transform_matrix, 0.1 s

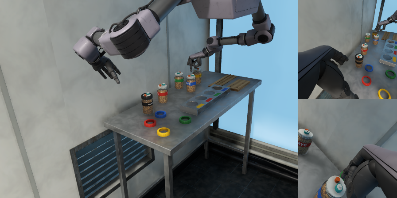R 411 -366 161, 23 16 -96, 89 36 27, 0, tips 21 44 80, 20 46 124, 5 43 74, -11 40 66, -27 37 59. L 351 330 321, -32 -38 -87, -77 64 0, 96, tips 15 12 123, 26 -105 124, 5 -106 125, -16 -106 122, -40 -102 103. Base. Camera -521 1059 687, 63 -67 -39, -75 -66 -7
right matrix: -0.385 0.895 0.225 0.411 0.921 0.357 0.158 -0.366 0.061 0.268 -0.961 0.161; gripper: 0.000; thumb: 0.021 0.044 0.080; index: 0.020 0.046 0.124; middle: 0.005 0.043 0.074; ring: -0.011 0.040 0.066; little: -0.027 0.037 0.059
left matrix: -0.555 -0.766 -0.323 0.351 -0.665 0.642 -0.380 0.330 0.499 0.004 -0.867 0.321; gripper: 0.096; thumb: 0.015 0.012 0.123; index: 0.026 -0.105 0.124; middle: 0.005 -0.106 0.125; ring: -0.016 -0.106 0.122; little: -0.040 -0.102 0.103
base: 0.000 0.000 0.000

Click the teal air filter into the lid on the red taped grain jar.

right matrix: -0.470 0.857 0.210 0.423 0.881 0.439 0.178 -0.317 0.060 0.269 -0.961 0.166; thumb: 0.021 0.045 0.080; index: 0.020 0.047 0.124; ring: -0.011 0.039 0.067
left matrix: -0.555 -0.767 -0.323 0.351 -0.666 0.642 -0.380 0.331 0.499 0.004 -0.867 0.321
